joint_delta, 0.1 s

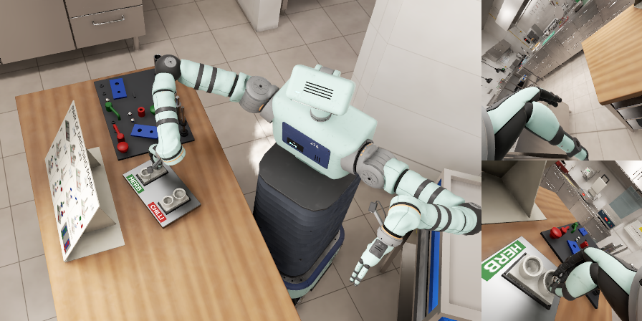R joints 100 85 -96 116 -145 135 -71, 429 -390 62, 0 0 -100, -34 -94 0, 10, tips 12 26 105, 18 51 106, 3 46 105. L joints 11 100 38 118 128 -106 69, 417 375 266, 0 0 -100, -100 0 0, 81, tips 13 10 103, 18 -89 104, 3 -90 105. Torso joints 187. Base. Camera 1137 425 1544, -49 -33 -81, -62 78 6

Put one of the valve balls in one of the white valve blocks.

R500500500499500499499504t500498500i500502500m500503500 B500500500
